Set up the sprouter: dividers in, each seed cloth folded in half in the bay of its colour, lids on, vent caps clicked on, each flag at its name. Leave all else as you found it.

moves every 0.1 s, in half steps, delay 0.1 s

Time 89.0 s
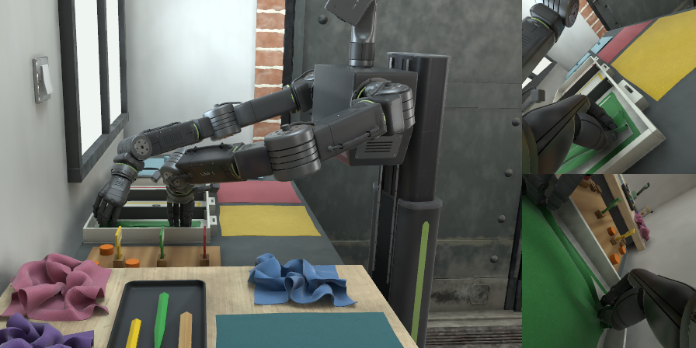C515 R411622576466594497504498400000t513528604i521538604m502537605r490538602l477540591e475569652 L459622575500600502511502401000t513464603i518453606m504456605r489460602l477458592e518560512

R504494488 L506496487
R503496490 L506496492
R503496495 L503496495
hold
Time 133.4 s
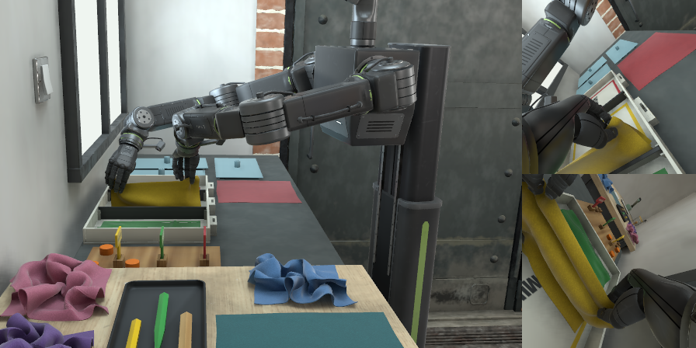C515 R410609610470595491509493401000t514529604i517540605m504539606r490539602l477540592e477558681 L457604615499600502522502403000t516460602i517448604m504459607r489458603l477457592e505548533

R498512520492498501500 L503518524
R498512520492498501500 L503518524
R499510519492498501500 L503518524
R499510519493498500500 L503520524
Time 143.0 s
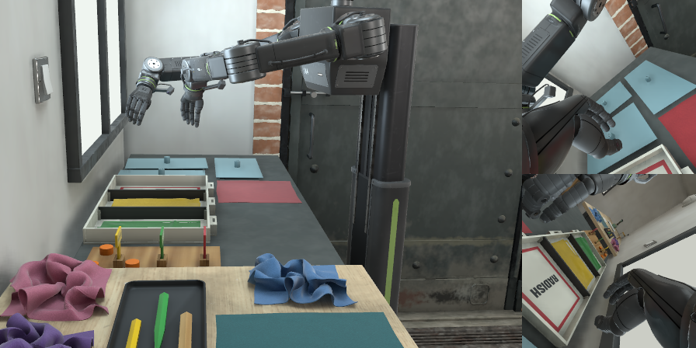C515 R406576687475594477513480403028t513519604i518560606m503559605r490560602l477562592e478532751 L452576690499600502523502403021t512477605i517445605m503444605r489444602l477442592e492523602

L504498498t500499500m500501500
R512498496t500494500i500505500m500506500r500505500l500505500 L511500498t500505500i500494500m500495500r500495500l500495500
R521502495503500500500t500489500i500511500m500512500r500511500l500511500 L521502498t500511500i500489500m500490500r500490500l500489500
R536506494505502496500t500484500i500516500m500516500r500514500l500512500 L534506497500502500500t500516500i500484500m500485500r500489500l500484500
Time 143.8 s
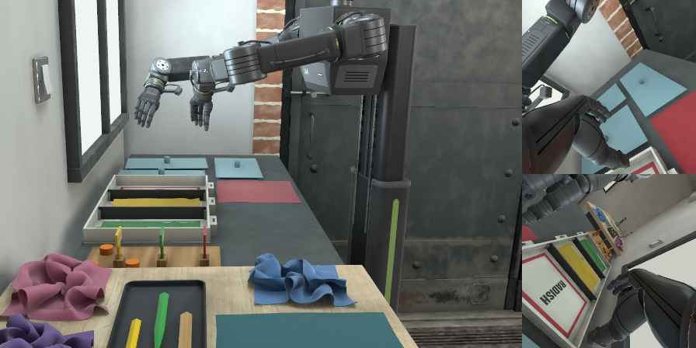C515 R415578686477596482511484402070t512498605i518580606m503581606r490581602l477580590e481532756 L460578689499600502521502402066t512500605i517421606m503422606r489423603l477423591e493524598

R605524486514504490500l500502499 L605526493500506500500e508510471
R612530486514502488500 L612532494500506497500
R614532488514502488500e524488529 L613536492500506497500
R611538488514500488500 L613540492500506497500
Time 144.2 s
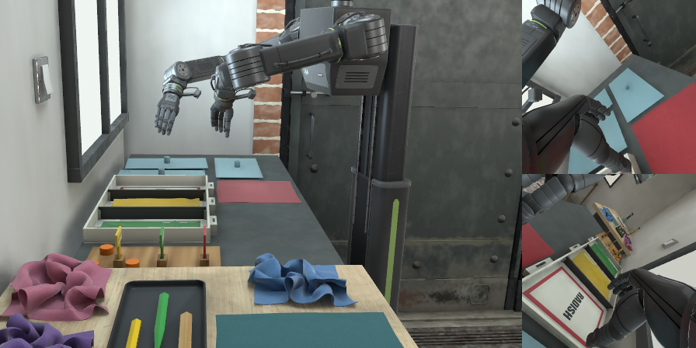C515 R432583685482598490509492401072t512497604i518581605m503582605r490582602l477581589e486530763 L477583688499600502518502402072t512503605i517419606m503419606r489418602l477418589e494526593

R611542488511500488500 L611544492500506500500
R609548489509500487500 L609548494500506500500
R607550490506500487500 L608552493500506500500
R605556491504498488500 L607556495498506499500
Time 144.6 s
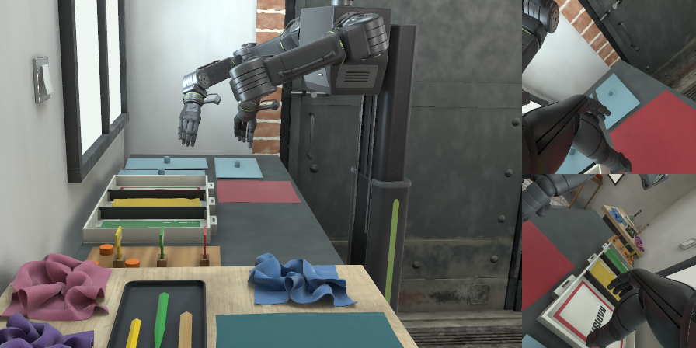C515 R451591683488599497508498400072t512497604i518581605m503582605r490582602l477581589e491529767 L495591687499600502515502401072t512503605i517419606m503419606r489418602l477418589e498533590

R602558491504498488500 L604560495498506499500
R599562492502498487500 L601562496498506499500
R596564492501498488500 L597564495500506500500
R586566492501498491500 L587568495500506500500
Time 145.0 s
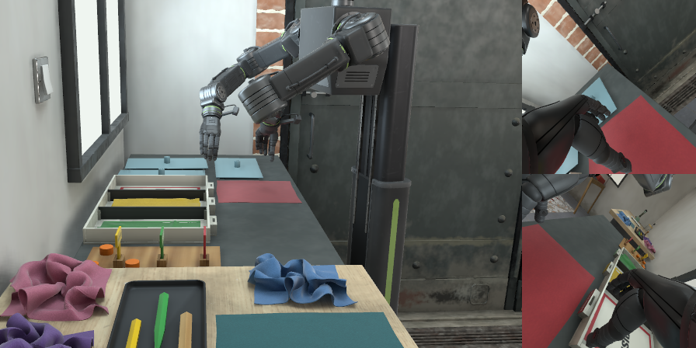C515 R468601682495600499508499400072t512497604i518581605m503582605r490582602l477581589e494532769 L512601686500600501512501401072t512503605i517419606m503419606r489418602l477418589e503544589

R571570494500500493500 L571572496
R548570495502500494500 L548574497e533544506
R528570498 L528572498500502500500
R513564499e495526482 L514566498
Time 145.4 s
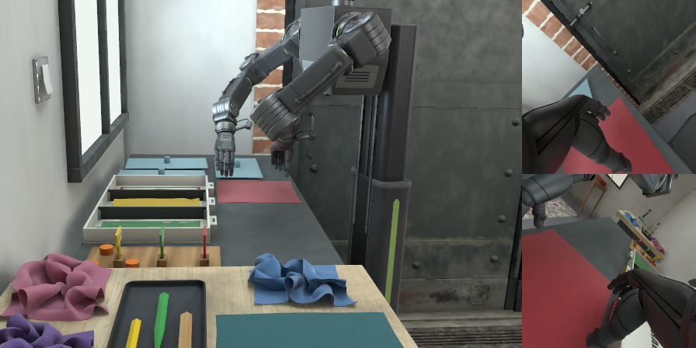C515 R479613681500600499509499400072t513497604i518581605m503582605r490582602l477581589e497538768 L523613686499600501510501400072t512503605i517419606m503419606r489418602l477418589e511555590

R506558499 L505558496
R501544498 L504546498
R503530500 L501532498
R503516500
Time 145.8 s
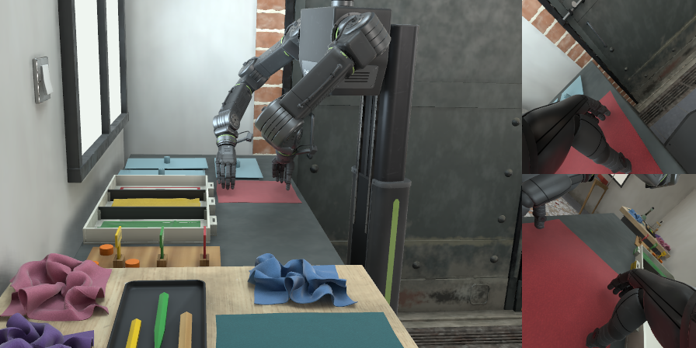C515 R480622681500600499509499400072t512497604i518581605m503582605r490582602l477581589e496542765 L524623686500600501509501400072t512503605i517419606m503419606r489418602l477418589e514559591

L501506498
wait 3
L503500500
R502498497
hold
hold
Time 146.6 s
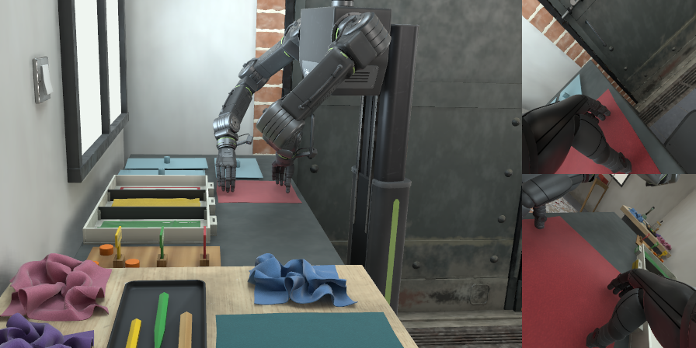C515 R480624681500600500509500400072t512497604i518581605m503582605r490582602l477581589e496543764 L524624686500600501509501400072t512503605i517419606m503419606r489418602l477418589e515560591

hold
L501502498
L501504498
L501508498
L503508500
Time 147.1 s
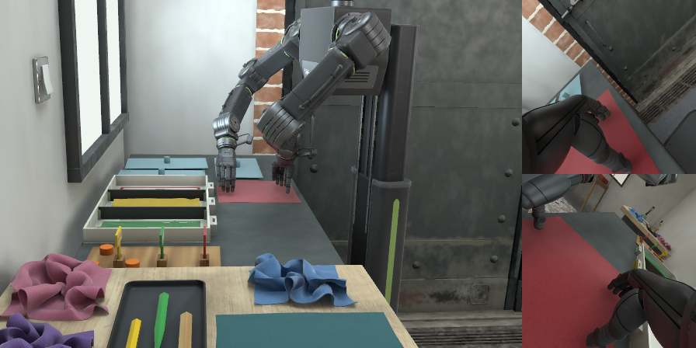C515 R480624681500600500509500400072t512497604i518581605m503582605r490582602l477581589e496543764 L524625686500600501509501400072t512503605i517419606m503419606r489418602l477418589e515560591

hold
hold
Lr500501500l500501500
Lt501494501i500503501m500501500r500505500l500504502
Lt501488501i500506501m500503500
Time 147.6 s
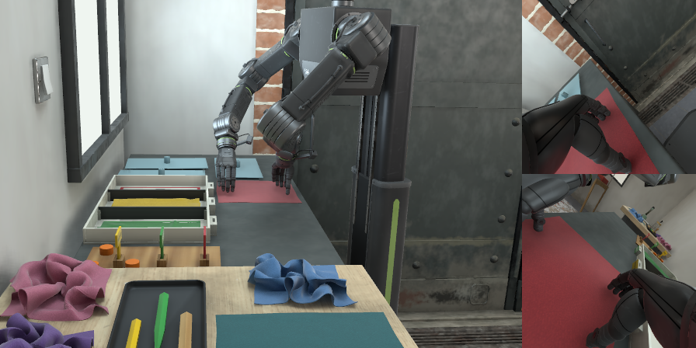C515 R480624681500600500509500400072t512497604i518581605m503582605r490582602l477581589e496543764 L524626686500600501509501400072t512503605i517419606m503419606r489418602l477418589e515560592

Lt501485501i500507501m500504500
Lt501488501
L501502498t500492500i500503500m500502500r500502500l500502501
L501502498500500500500m500502500
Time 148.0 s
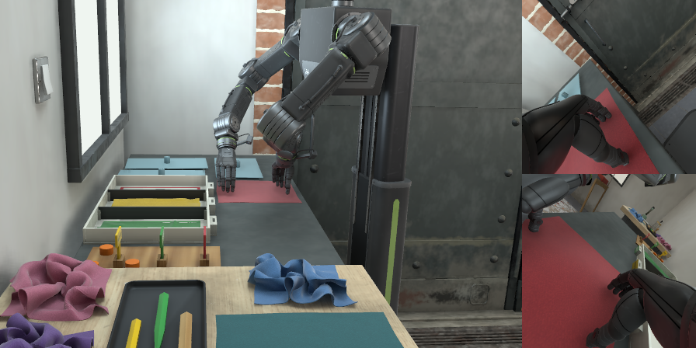C515 R480624681500600500509500400072t513497604i518581605m503582605r490582602l477581589e496543764 L524626686500600501509501400058t513494606i517425607m503423606r489423602l477422591e515560592

Lr500502500
Li500502500r500502500l500502500
Lm500501499
Li500502499r500502500l500501500
Lt500494500m500501500
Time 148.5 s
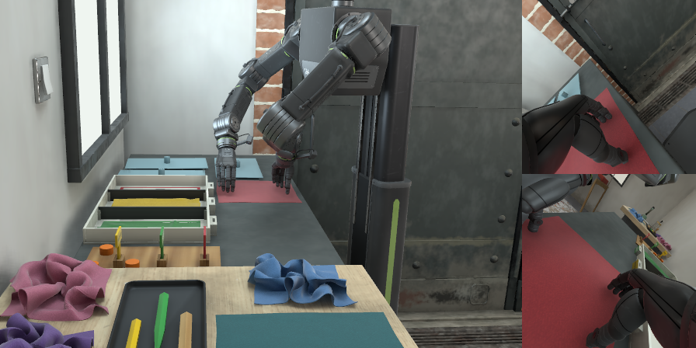C515 R480624681500600500509500400072t512497604i518581605m503582605r490582602l477581589e496543764 L524626686500600501509501400054t513493606i517427606m503425605r489427602l477425591e515560592

Lt500494499i500502499m500502500r500502500l500501500
Lt501492499i500502500m500503500r500502500l500502500
L502500501t501492499i500503500m500503500r500503500l500503500
Lt501490499i500505500m500505500r500505500l500505500
Lt500490499i500507500m500506500r500506500l500506500
Lt500491498i500507499m500507499r500507500l500507500
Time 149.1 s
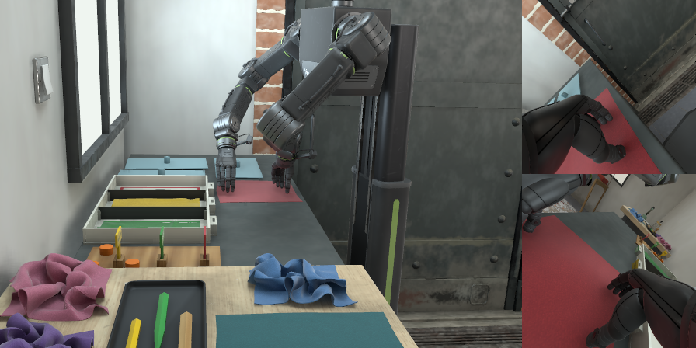C515 R480624681500600500509500400072t513497604i518581605m503582605r490582602l477581589e496543764 L524626686500600501509501400042t513485605i517432606m503430605r489431602l477430592e515560592

Lt500491498i500508499m500507499r500508500l500507500
Lt500493499i500507499m500507500r500507500l500507500
Lt500495499i500505499m500505500r500506500l500505500
Lt500496499i500504499m500505500r500505500l500504500
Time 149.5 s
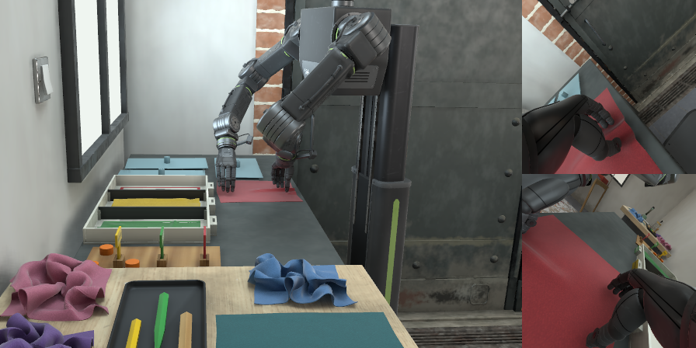C515 R480624681500600500509500400072t512497604i518581605m503582605r490582602l477581589e496543764 L524626686500600501509501400023t513475603i517441605m504439604r489440602l477439592e515560592

Lt500496499i500504500m500504500r500504500l500504500
Lt499505502i500498501m500500501r500501500l500502500
Lt499503502i500501501m500503501r500504500l500505500
Lt500501502i500502501m500504501r500504500l500505500
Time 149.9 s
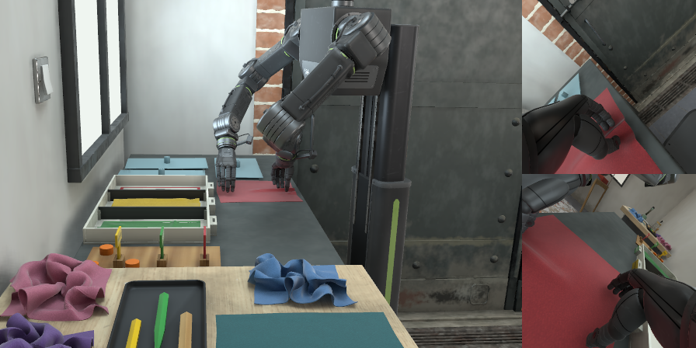C515 R480624681500600500509500400072t512497604i518581605m503582605r490582602l477581589e496543764 L524626686500600501509501400020t513474603i517443605m504442605r489444602l476443592e515560592

Lt500498501m500505500r500504500l501505500
Lt500497500i500504500m500506499r500505500l501505500
Lt500495500i500505500m500506500l500505500
L501502498i500505500m500505500r500505500l500505500
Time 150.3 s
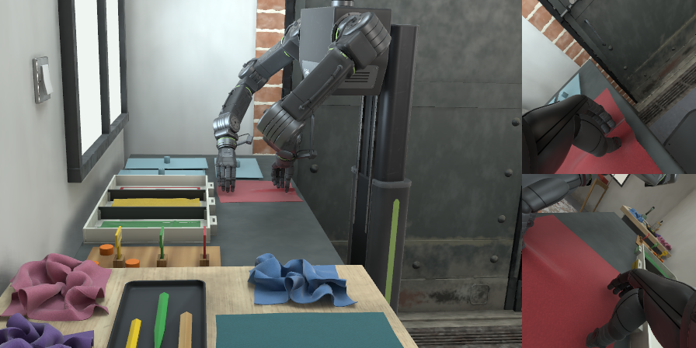C515 R480624681500600500509500400072t513497604i518581605m503582605r490582602l477581589e496543764 L524626686500600501509501400014t513474605i517447605m504448605r489450602l477450592e515560592

Lt500495500i500505500m500505500r500505500l500505500
Lt500495500i500506500m500506500r500505500l500505500
Lt500495500i500507500m500506500r500505500l500505500
Lt500495500i500508499m500506499r500505500l500505500
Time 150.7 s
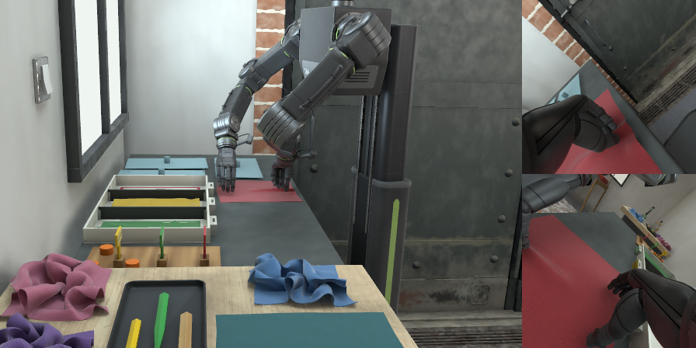C515 R480624681500600499509499400072t512497604i518581605m503582605r490582602l477581589e496543764 L524626686500600501509501400005t513469605i517451606m503452606r489456602l477456592e515560592

Lt500493500i500509498m500501499r500505500
Lt500492499i500504499
Lt501494498i500506498m500503499
Lt502489496i499508498m500506499
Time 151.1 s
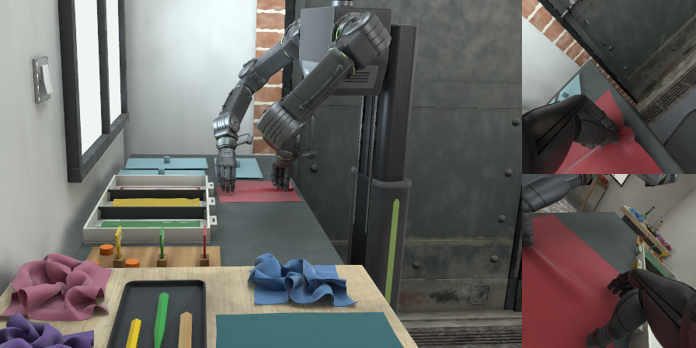C515 R480624681500600500509500400072t512497604i518581605m503582605r490582602l477581589e496543764 L524625686500600501509501400000t512467606i518455606m503454605r489461602l476460592e515560592

Lt502483494i499511496m500508498
hold
hold
L502500497
L502494497
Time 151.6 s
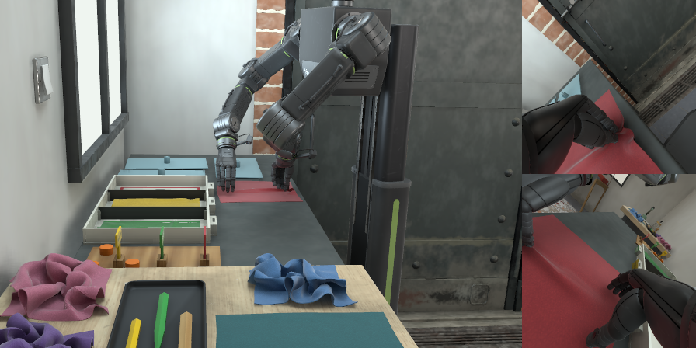C515 R480624681500600500509500400072t512497604i518581605m503582605r490582602l477581589e496543764 L524626686500600501509501400000t511466606i518456606m503457606r489462602l477460592e515560592

L502488497
L501482498
L503478500
L503476500
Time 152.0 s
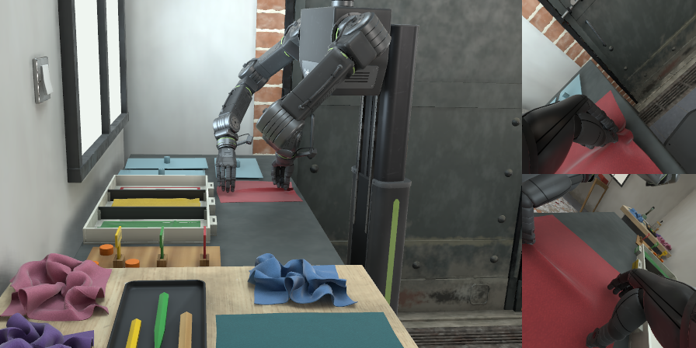C515 R480624681500600500509500400072t512497604i518581605m503582605r490582602l477581589e496543764 L524624686500600501509501400000t511466605i518456606m503457606r489462602l477460592e515560591

L503480500
L501484498
hold
hold
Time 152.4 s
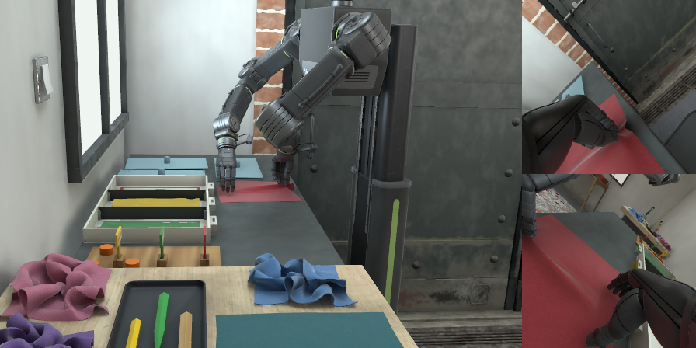C515 R480624681500600500509500400072t513497604i518581605m503582605r490582602l477581589e496543764 L524621686500600501509501400000t511466605i518456606m503457606r489462602l477460592e514559591

hold
hold
R503504500t500502500i500498500r500496500l500498501
R504508501t500506501i500496501m500499500
R503510502t500502500i500497500m500498500r500498500
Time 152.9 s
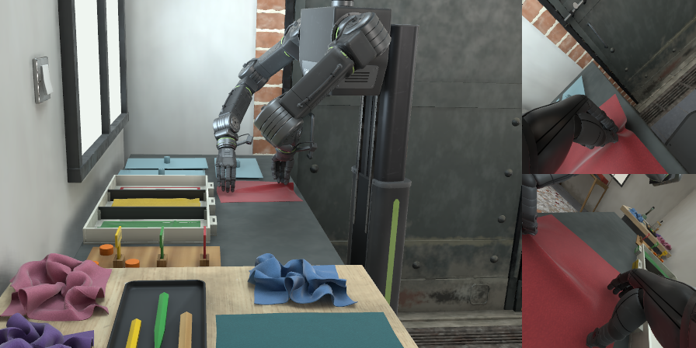C515 R480624681500600500509500400070t513498604i518580605m503582605r490580602l477580590e496543764 L524620686500600501509501400000t511466605i518456606m503457606r489462602l477460592e513558591

R503510502t500502500i500498500m500499500r500499500
R502508501t500505500i500497500m500499500
R503504500t500499500i500499500
Rt500504500i500497500m500498500r500494500l500496501
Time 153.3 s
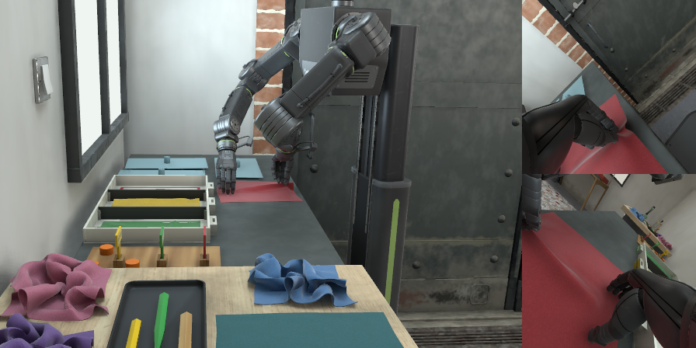C515 R480626682500600499509499400064t513503605i518576605m503580605r490578602l477579590e496544764 L524620686500600501509501400000t511466605i518456606m503457606r489462602l477460592e513558591

Rt500498500i500501500m500497500r500499500l500501500
Ri500502500m500496500r500501500
hold
Rt500503500i500495500m500495500r500495500l500491501
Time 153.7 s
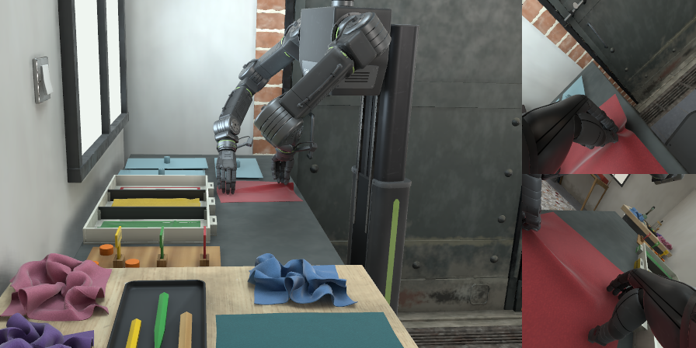C515 R480626681500600499509499400064t512502605i518577605m503579605r490577602l477579590e496544764 L524620686500600501509501400000t511466605i518456606m503457606r489462602l477460592e513558591

Ri500495500m500495500r500495500l500495502
Ri500495500m500495500r500495500l500497501
Rt500503500i500495500m500495500r500495500l500495500
Rt500504500i500495500m500495500r500495500l500495500
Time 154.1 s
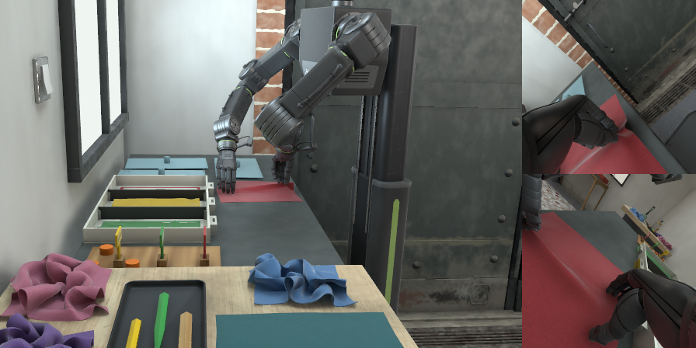C515 R480626682500600499509499400058t512503605i518572605m503575605r490572602l477574592e496544764 L524620686500600501509501400000t511466605i518456606m503457606r489462602l477460592e513558591

Ri500495500m500495500r500495500l500496500
Rt500504500i500495500m500495500r500495500l500496500
Rt500504500i500495500m500495500r500495500
Rt500504500i500495500m500495500r500495500l500496500
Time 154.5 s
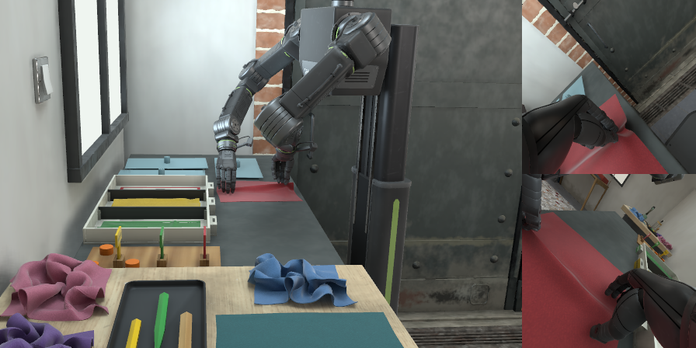C515 R480626682500600499509499400050t512506605i518566605m503571605r490566602l477567592e496544764 L524620686500600501509501400000t511466605i518456606m503457606r489462602l477460592e513558591

Rt500504500i500495500m500495500r500495500l500496500
Rt500504500i500495500m500495500r500495500l500496500
Rt500505500i500494500m500495500r500495500l500496500
Ri500494500m500495500r500495500l500496500
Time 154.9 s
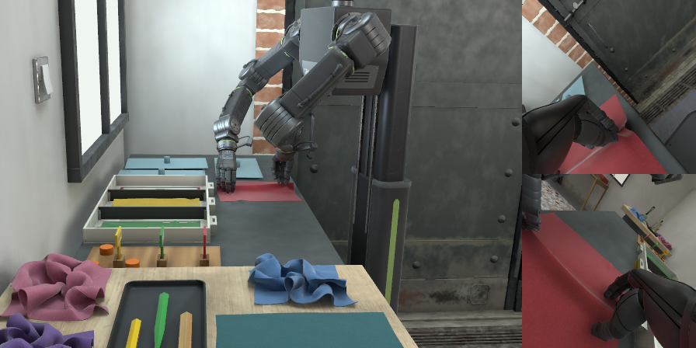C515 R480626681500600499509499400043t512509605i518562606m503567605r490559602l477562592e496544764 L524620686500600501509501400000t511466605i518456606m503457606r489462602l477460592e513558591

Rt500505500i500494500m500495500r500495500l500495500
Rt500506500i500493500m500495500r500495500l500495500
Rt500506500i500492499m500495500r500495500l500495500
Rt500506500i500496499m500495500r500495500l500494500
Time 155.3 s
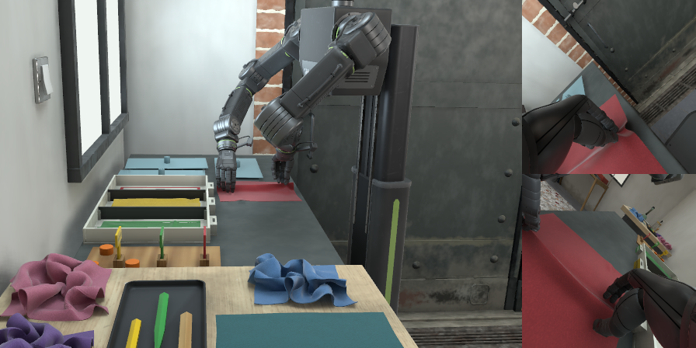C515 R480626681500600499509499400033t512515605i518559607m503561605r490553602l477556592e496544764 L524620686500600501509501400000t511466605i518456606m503457606r489462602l477460592e513558591

Rt500506500m500495500r500495500l500494500
Rt500506500m500495500r500495500l500494500
Rt500507500m500495500r500495500l500494500
Rt500508500m500494500r500495500l501494500
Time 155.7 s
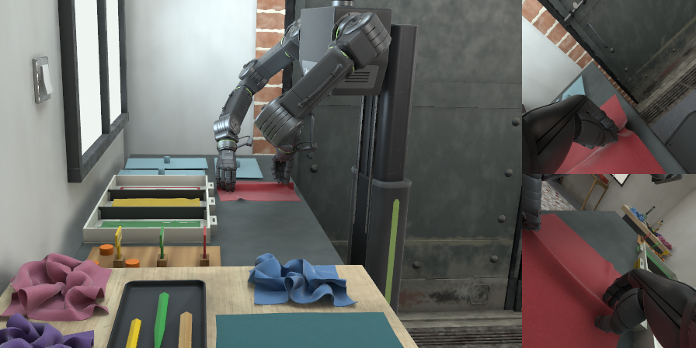C515 R480626682500600500509500400024t512519605i518556605m503555605r490547602l476549592e496544764 L524620686500600501509501400000t511466605i518456606m503457606r489462602l477460592e513558591

Rt500509499m500494500r500495500l501494500
Rt500504499m500494500r500495500l501494500
Rm500494500r500495500
Rm500494500
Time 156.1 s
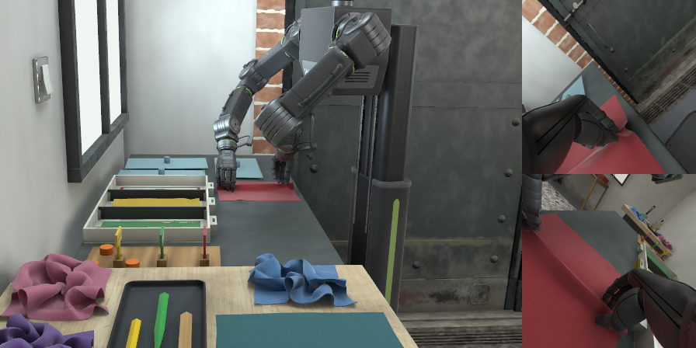C515 R480626682500600500509500400019t512521605i518556605m503548606r490541603l477542592e496544764 L524620686500600501509501400000t511466605i518456606m503457606r489462602l477460592e513558591

Rm500494499
Rm500493500
Rm500494499
Rt501506499i500498500m501498499r500505500l500505500
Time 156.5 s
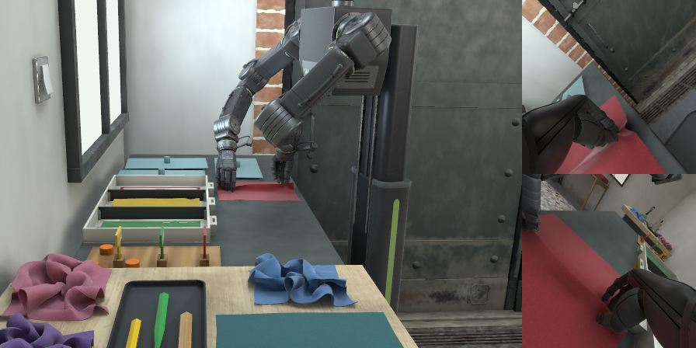C515 R480626681500600499509499400014t512523605i518556605m503543606r490539603l477540592e496544764 L524620686500600501509501400000t511466605i518456606m503457606r489462602l477460592e513558591

Rt501511498i500495499m501498498r500504500l500504500
Rt501515496i499493498m501497498
Ri499493498
Rr500499500l500499500
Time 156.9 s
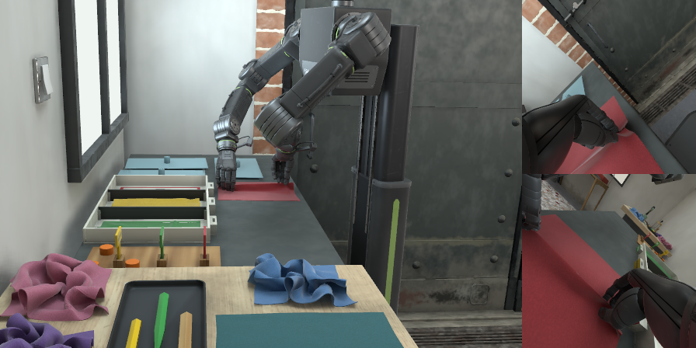C515 R480626682500600499509499400002t513532603i517550604m504541605r490542603l477544592e496544764 L524620686500600501509501400000t511466605i518456606m503457606r489462602l477460592e513558591

Rm500496498
Rt500507498
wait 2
Ri500497500
Rm501495498r500499500
Rt500509497i500496499 L503498500t503482494i499511496
R501496498t501511496i500495498m501494498l500499500 L503494500t503481493i499512495m501506497
R503490500 L503490500
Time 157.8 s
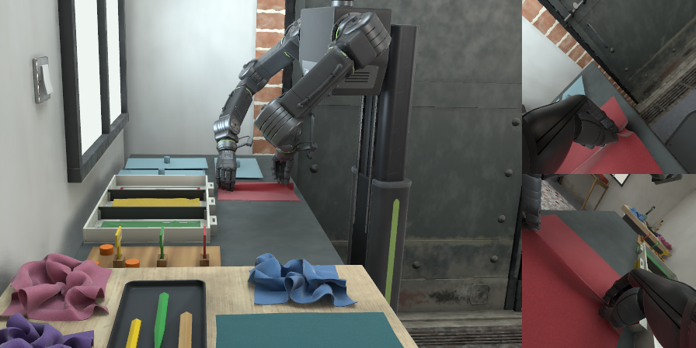C515 R480626682500600499509500400000t514533603i517549604m504541605r490541603l477543592e496544764 L524620686500600501509501400000t511465605i518457606m503457606r489462602l477460592e513558591

R504482498 L503482500t504481493
R504476498 L504478498
R502470497m500493497r500499500 L504472498
R502468497 L502472497
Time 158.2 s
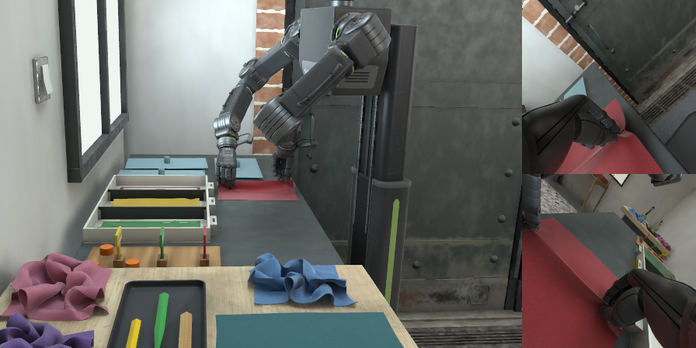C515 R480623682500600500509500400000t514533603i517548604m504541606r490540602l477542592e497543765 L524617686500600501509501400000t511465605i520458605m503457606r489462602l477460592e513558590

R501466498 L501468498
R501464498497500500500t500512496l500499500 L501468498503500500500
R502462497 L501464498
R502458497 L501462498501500498500
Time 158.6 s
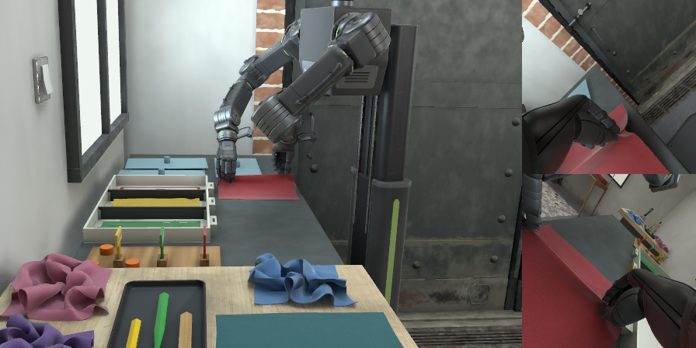C515 R480617681500600499509499400000t514533603i517548604m504541607r490540602l477541592e497540767 L524612686500600502509502400000t511465605i520458605m503457606r489462602l477460592e512556590

R501454496i500495498 L501456498500500497500
R500452497 L501454498500498497500e478474499
R501450496 L501452498501498496500e478474499
R500450497 L501452498
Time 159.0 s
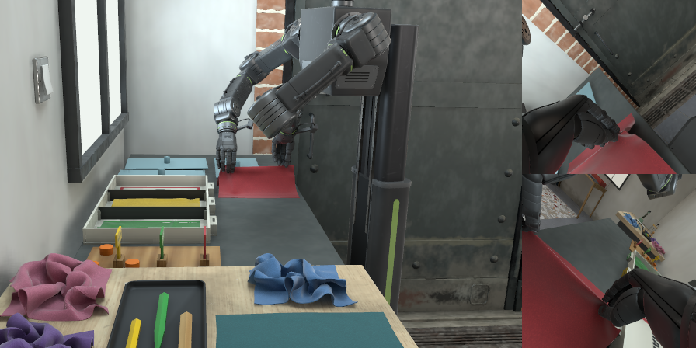C515 R480610681500600498509498400000t514533604i517548604m504541607r490540602l477541592e497537768 L524605686501600502510502400000t511465605i520458605m503457606r489462602l477460592e509553589

R502450497 L500452497501500496500
R500450497 L498452499501500496500
R496450495 L493452495
R489450492500500503500 L489452495
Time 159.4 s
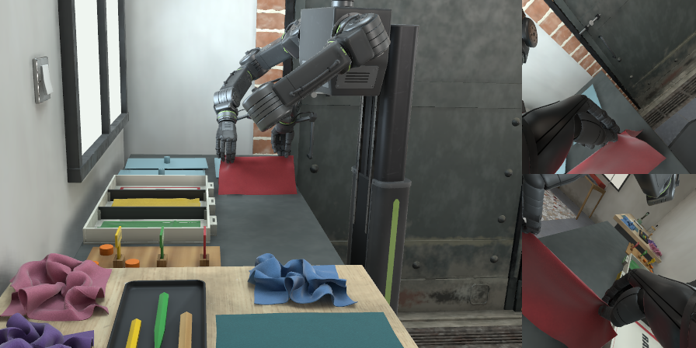C515 R479602681500600498509499400000t514533604i517548604m504541607r490540602l477541592e497534770 L524597685504600502510502401000t511465605i520458605m503457606r489462602l477460592e506549589

R480454491501500506500 L480456491501498498500
R472458488500500507500 L471460489
R464462485499500509500 L462464488
R459466481499500509500 L456466486
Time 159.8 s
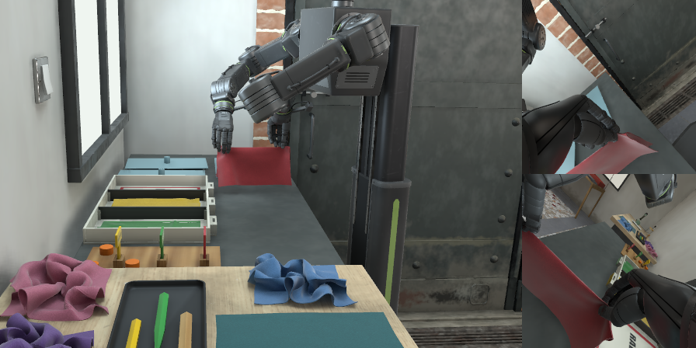C515 R475594679497600498509499400000t514533604i517548604m504541607r490540602l477541592e496531770 L520590684505600503511502401000t511465605i520458605m503457606r489462602l477460592e503544587

R452470481500500510500 L449472481
R447476477500500510500 L446478479499498502500
R441484476500500510500 L441484476
R438490473499500509500 L438490473500496503500
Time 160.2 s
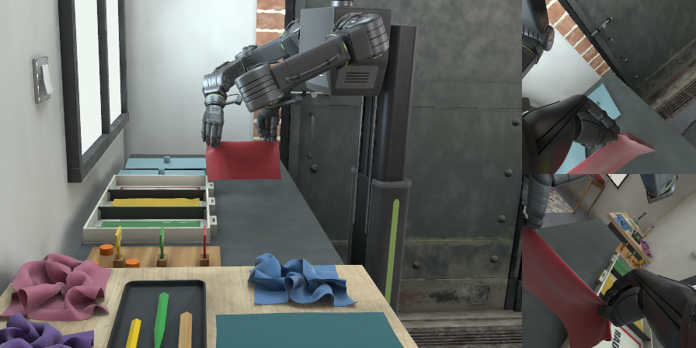C515 R467590676491600498509499400000t514533604i517548604m504541607r490540602l477541592e492531768 L511585681505600502511502401000t511465605i520458605m503457606r489462602l477460592e501537584

R436494472499500509500 L435494471500496503500
R435498471499500509500e468508465 L435498471500496503500e499466477
R435500471499502509500 L434500473499496504500
R434500473499502509500 L432500472499496504500
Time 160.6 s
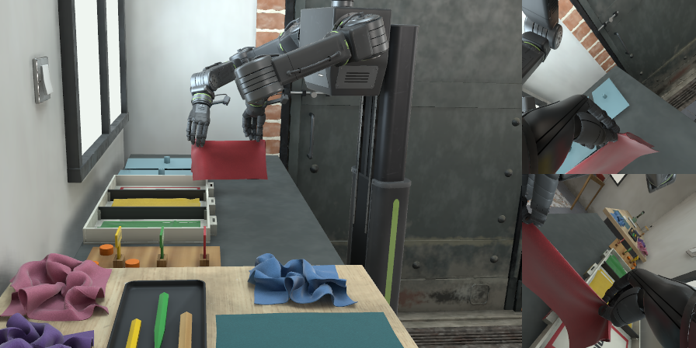C515 R455589672487599498509499400000t514533604i517548604m504541607r490540602l477541592e488533763 L500584677503600502513502401000t511465605i520458605m503457606r489462602l477460592e501532579

R434500473499502509500 L432500472499496504500
R434500473500500510500 L433500470499496504500
R433500470500500510500i500495499 L433500470500496503500
R433500470500500510500 L433500470500496503500
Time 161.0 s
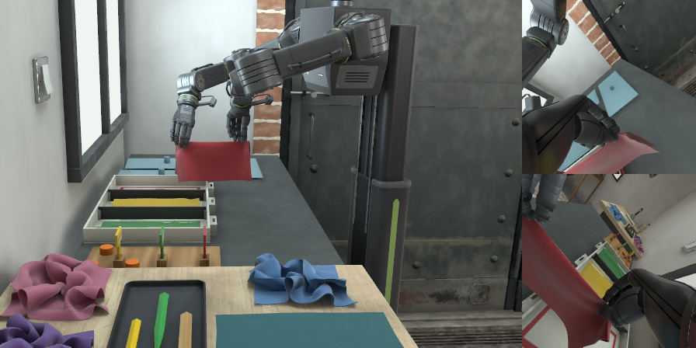C515 R443589667483598497509499400000t514533604i517548604m504541607r490540602l477541592e483535756 L488585672501600502516502401000t511465605i520458605m503457606r489462602l477460592e501527576

R435500471499502509500r500499500 L433500470500496503500
R435500471499502509500t500512495i499494498m500492496l500499500 L435500471499496504500
R434500473499502509500 L434500473499494504500
R434500473499500509500 L434500473
